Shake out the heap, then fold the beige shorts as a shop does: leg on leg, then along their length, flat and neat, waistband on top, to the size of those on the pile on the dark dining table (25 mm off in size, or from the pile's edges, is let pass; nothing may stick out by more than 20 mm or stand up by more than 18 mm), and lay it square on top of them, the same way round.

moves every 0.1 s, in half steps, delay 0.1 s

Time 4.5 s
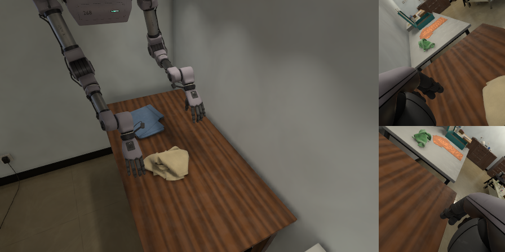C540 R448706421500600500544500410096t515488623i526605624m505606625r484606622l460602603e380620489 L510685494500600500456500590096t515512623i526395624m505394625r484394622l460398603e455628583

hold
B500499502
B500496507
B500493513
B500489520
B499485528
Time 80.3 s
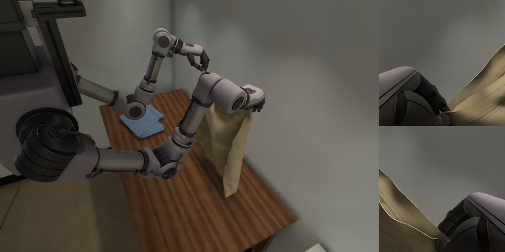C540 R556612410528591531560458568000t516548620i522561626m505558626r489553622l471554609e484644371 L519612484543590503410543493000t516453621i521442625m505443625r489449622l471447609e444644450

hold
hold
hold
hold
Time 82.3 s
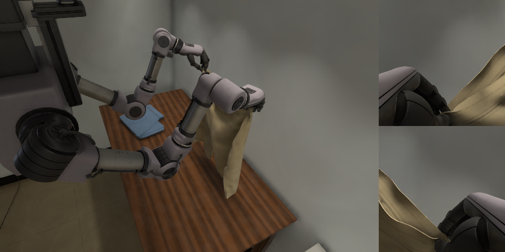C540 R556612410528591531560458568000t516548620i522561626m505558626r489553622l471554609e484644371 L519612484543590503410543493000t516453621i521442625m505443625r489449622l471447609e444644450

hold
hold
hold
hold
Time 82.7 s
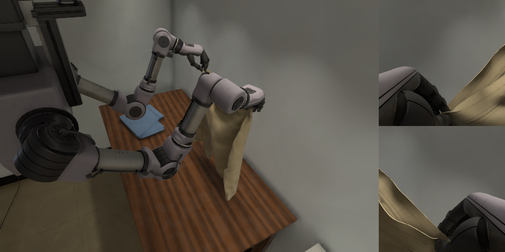C540 R556612410528591531560458568000t516548620i522561626m505558626r489553622l471554609e484644371 L519612484543590503410543493000t516453621i521442625m505443625r489449622l471447609e444644450

hold
hold
hold
hold
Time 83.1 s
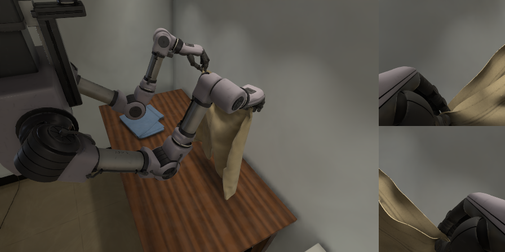C540 R556612410528591531560458568000t516548620i522561626m505558626r489553622l471554609e484644371 L519612484543590503410543493000t516453621i521442625m505443625r489449622l471447609e444644450

hold
hold
hold
hold
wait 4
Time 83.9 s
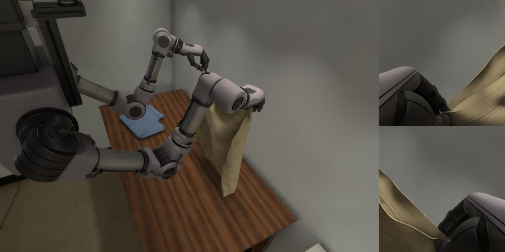C540 R556612410528591531560458568000t516548620i522561626m505558626r489553622l471554609e484644371 L519612484543590503410543493000t516453621i521442625m505443625r489449622l471447609e444644450

hold
hold
hold
R500498500 L500498500
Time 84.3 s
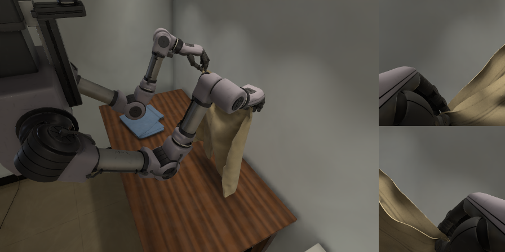C540 R556612410528591531560458568000t516548620i522561626m505558626r489553622l471554609e484644371 L519612484543590503410543493000t516453621i521442625m505443625r489449622l471447609e444644450

R501488497 L499490503
R504474495 L500478507
R512462497 L506466513
R523454502 L515454516
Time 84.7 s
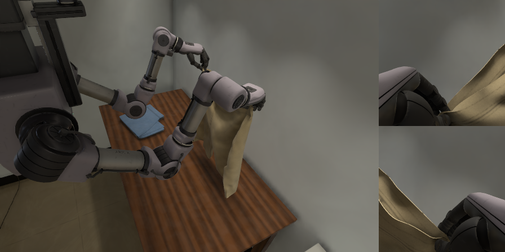C540 R556610410528591531560458568000t516548620i522561626m505558626r489553622l471554609e486643371 L519610485543590503410543493000t516453621i521442625m505443625r489449622l471447609e445642451

R533444510 L526442519t503477487
R537438514 L532438520
R525458510 L523458514
R503500498 L502500503
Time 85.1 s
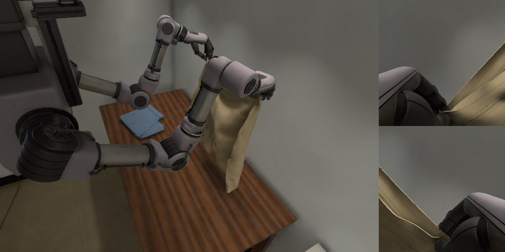C540 R563598412528591531560458568000t516548620i522561626m505558626r489553622l471554609e494631372 L525597489542590503410543493000t516453621i521442625m505443625r489449622l471447609e451630457

R463596479 L460598483
R432672465500502500500 L430674469
R439642468 L440642472
R482538490 L481538493
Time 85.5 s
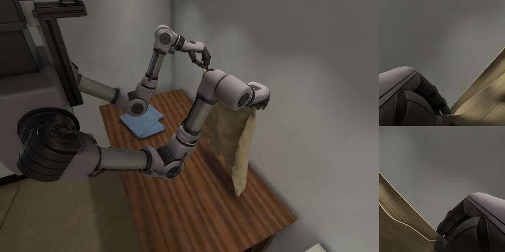C540 R556615409528591531560458568000t516548620i522561626m505558626r489553622l471554609e484646369 L518615486543590503410543493000t516453621i521442625m505443625r489449622l471447609e442646451

R545402521 L543402522
R575328535 L571328537
R557360526 L554360529
R512462504 L512462507
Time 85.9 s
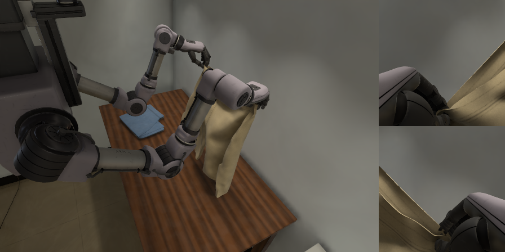C540 R563599412528591531560458568000t516548620i522561626m505558626r489553622l471554609e493631372 L525599489543590503410543494000t516453621i521442625m505443625r489449622l471447609e451631457

R457598478 L458598479
R430672464 L431672466
R441638471 L442638473
R482540490 L481540493
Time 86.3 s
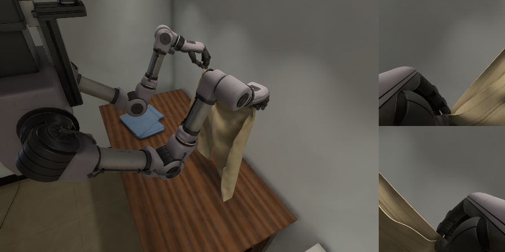C540 R556615409528591531560458568000t516548620i522561626m505558626r489553622l471554609e484646369 L518615486543590503410543493000t516453621i521442625m505443625r489449622l471447609e442646451

R546412520 L543414522
R575342535 L573344536
R557376526 L553376528
R520462509 L516460511
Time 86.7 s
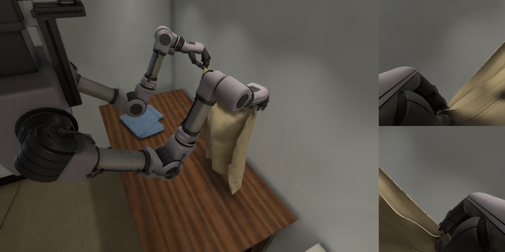C540 R561606411528591531560458568000t516548620i522561626m505558626r489553622l471554609e490638371 L523605488543590503410543493000t516453621i521442625m505443625r489449622l471447609e447638455

R496568498 L496568500
R496620498 L498620501
R499594498 L500594500
L498532501
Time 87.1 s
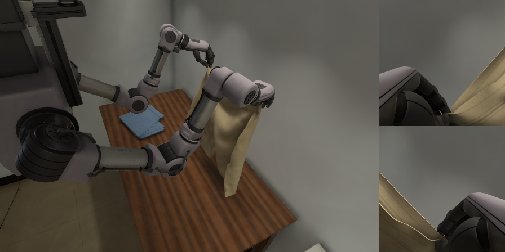C540 R563613412528591531560458568000t516548620i522561626m505558625r489553622l471554609e488642369 L525613489542591503410542493000t516453621i521442625m505443625r489449622l471447609e445641454

R506498501
hold
hold
L500500500
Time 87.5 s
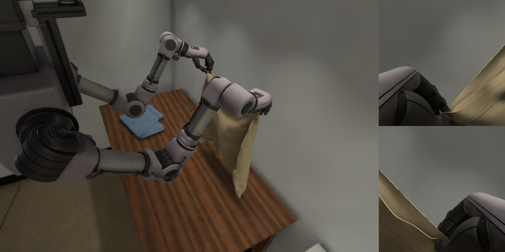C540 R563617412528591531560458568000t516548620i522561626m505558625r489553622l471554609e486644369 L525617489543590503410543493000t516453621i521442625m505443625r489449622l471447609e443644453

hold
hold
hold
hold
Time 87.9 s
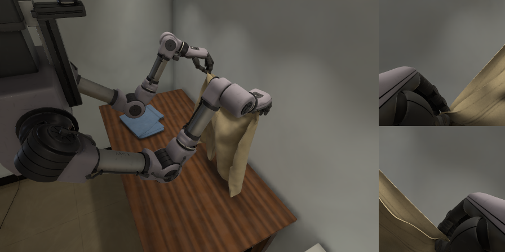C540 R563617412528591531560458568000t516548620i522561626m505558625r489553622l471554609e486644369 L525617489543590503410543493000t516453621i521442625m505443625r489449622l471447609e443644453

hold
hold
hold
hold
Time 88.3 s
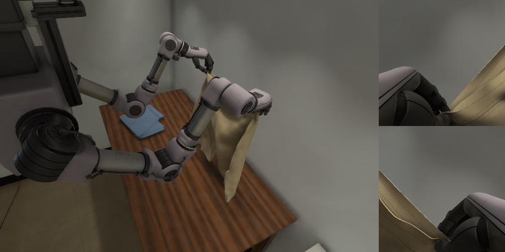C540 R563617412528591531560458568000t516548620i522561626m505558625r489553622l471554609e486644369 L525617489543590503410543493000t516453621i521442625m505443625r489449622l471447609e443644453

hold
hold
hold
hold
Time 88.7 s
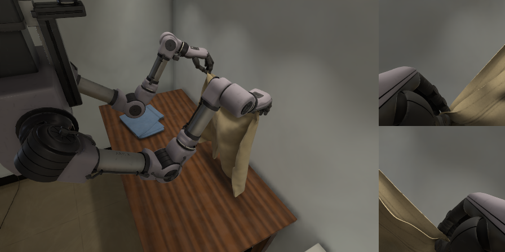C540 R563617412528591531560458568000t516548620i522561626m505558625r489553622l471554609e486644369 L525617489543590503410543493000t516453621i521442625m505443625r489449622l471447609e443644453

hold
hold
hold
hold
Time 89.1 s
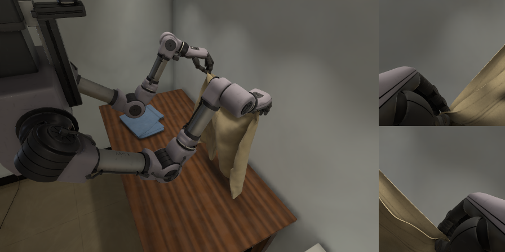C540 R563617412528591531560458568000t516548620i522561626m505558625r489553622l471554609e486644369 L525617489543590503410543493000t516453621i521442625m505443625r489449622l471447609e443644453

hold
hold
hold
hold
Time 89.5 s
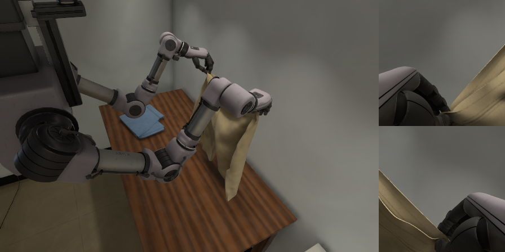C540 R563617412528591531560458568000t516548620i522561626m505558625r489553622l471554609e486644369 L525617489543590503410543493000t516453621i521442625m505443625r489449622l471447609e443644453

hold
hold
hold
hold
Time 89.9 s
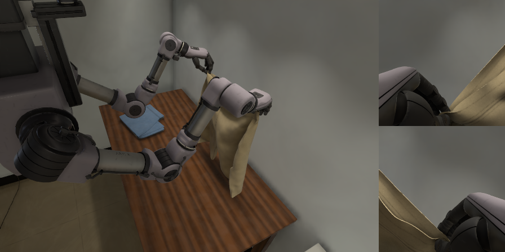C540 R563617412528591531560458568000t516548620i522561626m505558625r489553622l471554609e486644369 L525617489543590503410543493000t516453621i521442625m505443625r489449622l471447609e443644453

hold
hold
hold
hold
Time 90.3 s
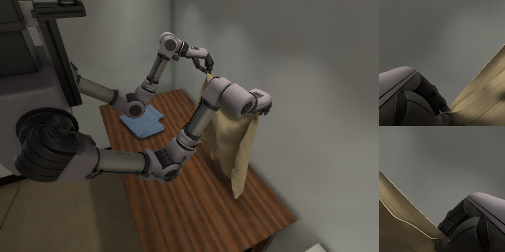C540 R563617412528591531560458568000t516548620i522561626m505558625r489553622l471554609e486644369 L525617489543590503410543493000t516453621i521442625m505443625r489449622l471447609e443644453

hold
hold
hold
hold
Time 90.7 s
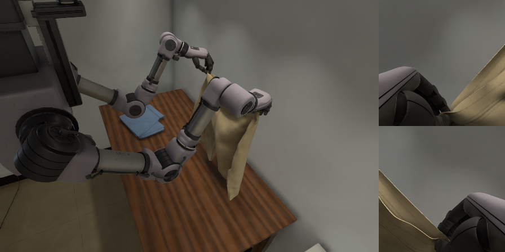C540 R563617412528591531560458568000t516548620i522561626m505558625r489553622l471554609e486644369 L525617489543590503410543493000t516453621i521442625m505443625r489449622l471447609e443644453

hold
hold
hold
hold
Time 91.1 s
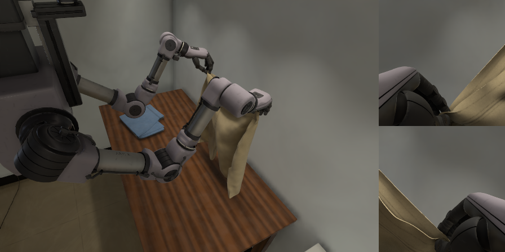C540 R563617412528591531560458568000t516548620i522561626m505558625r489553622l471554609e486644369 L525617489543590503410543493000t516453621i521442625m505443625r489449622l471447609e443644453

hold
hold
hold
hold
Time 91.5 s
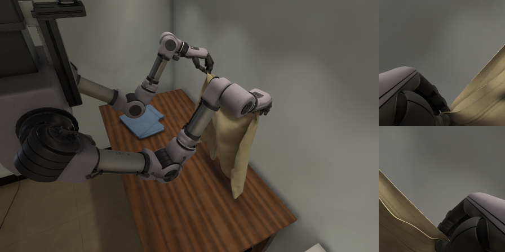C540 R563617412528591531560458568000t516548620i522561626m505558625r489553622l471554609e486644369 L525617489543590503410543493000t516453621i521442625m505443625r489449622l471447609e443644453

hold
hold
hold
hold
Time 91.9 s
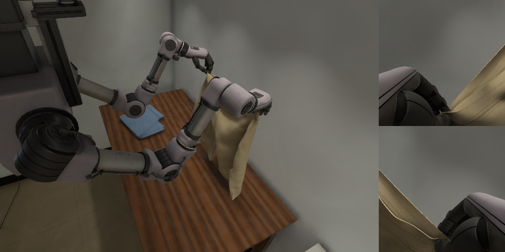C540 R563617412528591531560458568000t516548620i522561626m505558625r489553622l471554609e486644369 L525617489543590503410543493000t516453621i521442625m505443625r489449622l471447609e443644453

hold
hold
hold
hold
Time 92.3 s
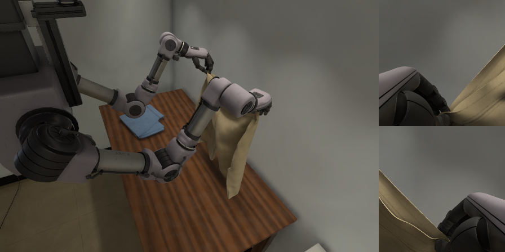C540 R563617412528591531560458568000t516548620i522561626m505558625r489553622l471554609e486644369 L525617489543590503410543493000t516453621i521442625m505443625r489449622l471447609e443644453

hold
hold
hold
hold
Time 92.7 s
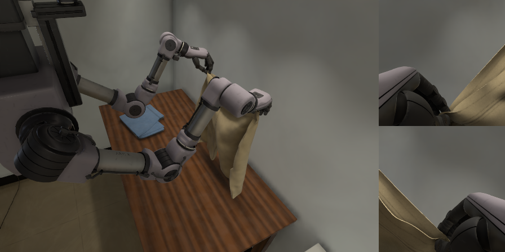C540 R563617412528591531560458568000t516548620i522561626m505558625r489553622l471554609e486644369 L525617489543590503410543493000t516453621i521442625m505443625r489449622l471447609e443644453

hold
hold
hold
R495500496 L494500499
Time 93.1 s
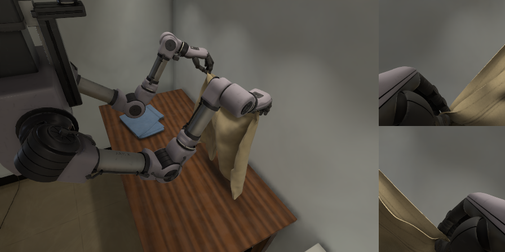C540 R563617412528591531560458568000t516548620i522561626m505558625r489553622l471554609e486644369 L525617489543590503410543493000t516453621i521442625m505443625r489449622l471447609e443644453

R490502495 L491502496
R483506492 L483506492
R478508488 L476508489
R474508486 L473510487
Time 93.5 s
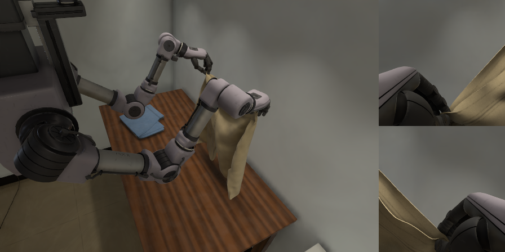C540 R561618411528591531560458568000t516548620i522561626m505558625r489553622l471554609e484647368 L522618488543590503410543493000t516453621i521442625m505443625r489449622l471447609e442646452

R474508486 L475510487
R475508487 L475508487
R475508487 L474508488
R474508486 L473508487
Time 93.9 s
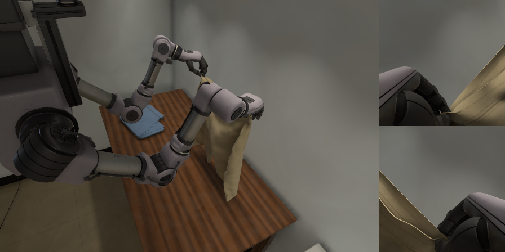C540 R556620408528591531560458568000t516548620i522561626m505558625r489553622l471554609e481650368 L518620485543590503410543493000t516453621i521442625m505443625r489449622l471447609e440649450

R474510486 L474510486
R474510486 L474510486
R475508487 L474510488
R475508487 L474508488
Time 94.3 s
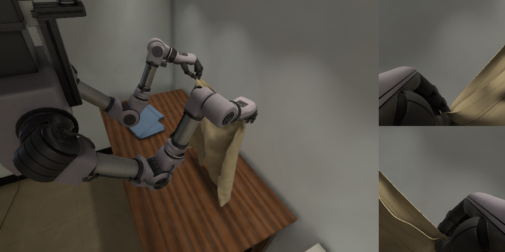C540 R550622405528591531560458568000t516549620i522561626m505558625r489553622l471554609e477653367 L512622482543590503410543493000t516453621i521442625m505443625r489449622l471447609e437653447

R474508486 L473508487
R474508486 L473508487
R473508487 L474508488
R474508488 L474510488
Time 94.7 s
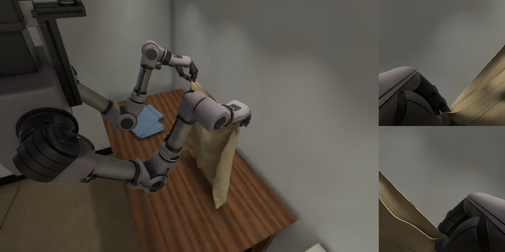C540 R544624402528591531560458568000t516549620i522561626m505558625r489553622l471554609e472657366 L506624480543590503410543493000t516453621i521442625m505443625r489449622l471447609e434657443

R475508487 L475508487501500502500
R481506489 L481506489
R487504491 L487504494
L493502497
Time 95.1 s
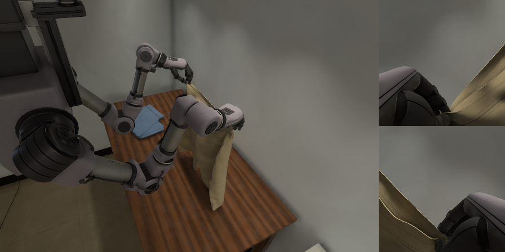C540 R539625400528591531560458568000t516549620i522561626m505558625r489553622l471554609e469659366 L501626477542590504410543494000t516453621i521442625m505443625r489449622l471447609e432659440

hold
L500500500
hold
hold
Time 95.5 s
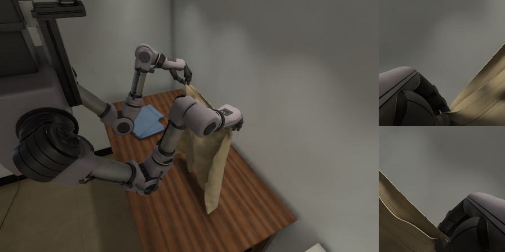C540 R539626400528591531560458568000t516549620i522561626m505558625r489553622l471554609e469659366 L500626477542591504410542494000t516453621i521442625m505443625r489449622l471447609e432659440

R500498500502500499500 B497500500
B489500500
B478500500
B466500500
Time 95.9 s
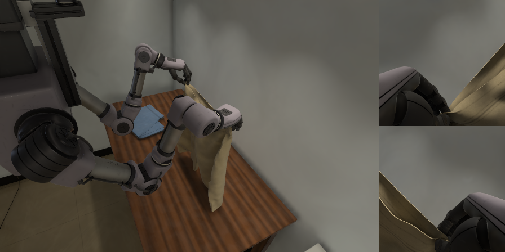C540 R537625399528590532560457568000t516549620i522561626m505558625r489553622l471554609e467659365 L499626476542591504410542494000t516453621i521442625m505443625r489449622l471447609e430659439

B455500500
B447500500
B441500500
B436500500
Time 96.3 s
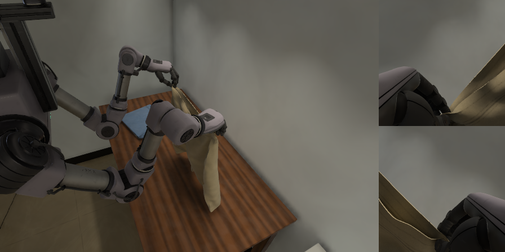C540 R521626391528590532560457568000t516549620i522561626m505558625r489553622l471554609e451659357 L483626468542591504410542494000t516453621i521442625m505443625r489449622l471447609e414659431

B433500500
B435500500
R503498501 B437500500
B443500500
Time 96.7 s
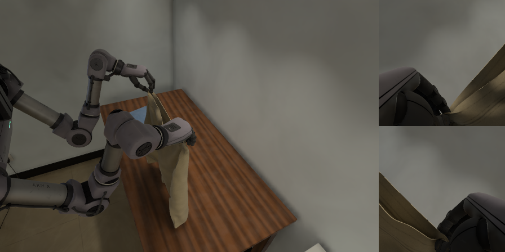C540 R493626377528590532560457568000t516549620i522561626m505558625r489553622l471554609e420660342 L455626454542591504410542494000t516453621i521442625m505443625r489449622l471447609e383659416

B449500500
B458500500
B468500500
B480500500
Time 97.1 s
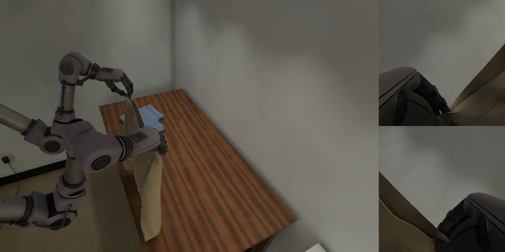C540 R476626368528590532560457568000t516549620i522561626m505558625r489553622l471554609e406660335 L438626445542591504410542494000t516453621i521442625m505443625r489449622l471447609e369659409

hold
hold
hold
hold
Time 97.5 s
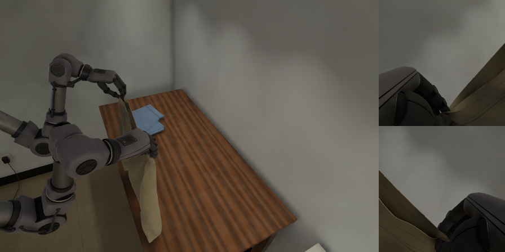C540 R472626366528590532560457568000t516549620i522561626m505558625r489553622l471554609e402660332 L434626443542590504410543494000t516453621i521442625m505443625r489449622l471447609e365659406

hold
hold
hold
R500500500
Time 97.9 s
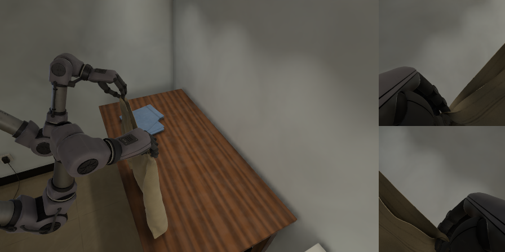C540 R472626366528590532560457568000t516549620i522561626m505558625r489553622l471554609e402660332 L434626443542591504410542494000t516453621i521442625m505443625r489449622l471447609e365659406

L500498500
hold
hold
hold
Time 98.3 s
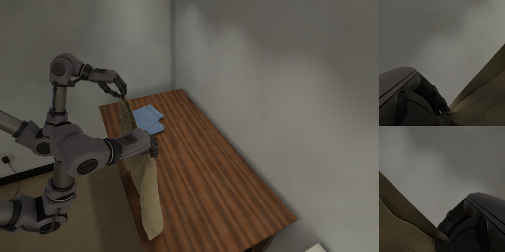C540 R472626366528590532560457568000t516549620i522561626m505558625r489553622l471554609e402660332 L433626443542591504410542494000t516453621i521442625m505443625r489449622l471447609e365659406

hold
hold
hold
hold
